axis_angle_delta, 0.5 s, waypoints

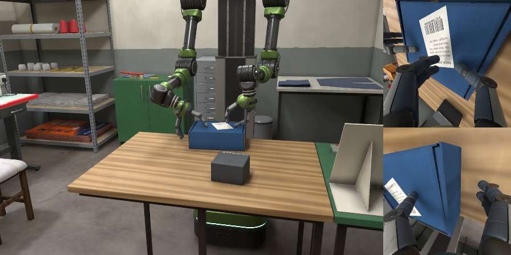R 526 -131 868, -2 43 -90, 5 -90 -43, 116, tips 0 -67 145, 12 66 146, -12 66 147. L 509 53 910, 7 -53 -84, -11 84 -54, 27, tips 0 22 145, 12 -22 146, -12 -23 147. Base. Camera 1974 222 1344, -93 -23 -30, -23 97 -2

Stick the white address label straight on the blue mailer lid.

right position: 0.0 -0.1 -0.5; rotation: -0.98 0.19 -0.04 1.4; gripper: 10.0; thumb: 0.0 1.2 0.3; index: 0.0 0.0 0.0
left position: 0.8 -1.4 -0.3; rotation: -0.36 0.93 0.03 0.2; gripper: 3.2; thumb: 0.0 0.3 0.2; index: 0.0 0.0 0.0; middle: 0.0 0.0 0.0
base: 0.0 0.0 0.0
